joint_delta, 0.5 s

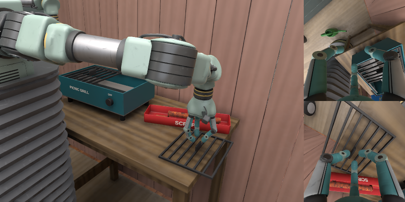R joints 61 86 -78 92 -118 87 75, 367 -576 68, 1 0 -100, 6 100 0, 26, tips 0 -21 147, 18 10 146, -19 11 147. L joints 104 46 -101 99 -114 106 14, 507 253 227, 0 0 -100, 100 -8 0, 59, tips 0 38 147, 33 -19 146, -33 -19 147. Torso joints 325. Base. Camera -323 -770 510, 80 44 -41, 49 -87 2

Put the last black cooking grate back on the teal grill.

R472453493452504462508501i500500500m500500500 L500500500501500500501501t500501500i500500500m500500500 B500500500
